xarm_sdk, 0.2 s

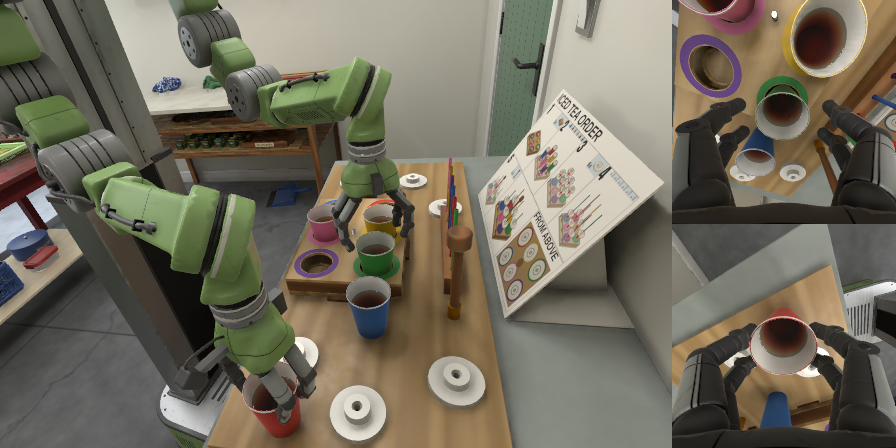R 487 -333 88, 0 0 -100, -97 25 0, 54, tips 19 -35 147, 18 35 146, -18 32 146, -18 -33 146. L 536 -25 129, 1 0 -100, 82 58 0, 85, tips 19 50 146, 18 -51 147, -18 -51 146, -18 51 146. Base. Camera 718 -547 524, -37 75 -55, 92 36 -12
right.set_servo_cartesian([486.7, -333.1, 87.7, -180.0, 0.2, -104.7])
right.set_gripper_position(366)
right.move_thumb(18.8, -35.4, 146.5)
right.move_index(18.4, 34.9, 146.4)
right.move_middle(-18.4, 31.7, 146.4)
right.move_ring(-18.4, -32.8, 146.4)
left.set_servo_cartesian([536.5, -25.1, 129.0, 179.8, 0.2, 125.1])
left.set_gripper_position(573)
left.move_thumb(18.9, 50.3, 146.4)
left.move_index(18.4, -50.6, 146.6)
left.move_middle(-18.4, -50.6, 146.5)
left.move_ring(-18.4, 50.5, 146.4)
base.move(0.0, 0.0, 0.0)

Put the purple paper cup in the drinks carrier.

right.set_servo_cartesian([486.8, -332.9, 88.0, -179.9, 0.1, -104.7])
right.set_gripper_position(268)
right.move_thumb(18.6, -25.3, 144.7)
right.move_index(18.4, 19.6, 143.5)
right.move_middle(-18.4, 17.5, 143.5)
right.move_ring(-18.4, -18.0, 143.5)
left.set_servo_cartesian([520.9, 16.8, 140.2, 179.9, 0.1, 125.2])
left.set_gripper_position(578)
left.move_thumb(18.9, 50.6, 146.3)
left.move_index(18.4, -51.0, 146.6)
left.move_middle(-18.4, -51.0, 146.2)
left.move_ring(-18.4, 51.2, 146.2)
base.move(0.1, -0.2, 0.0)
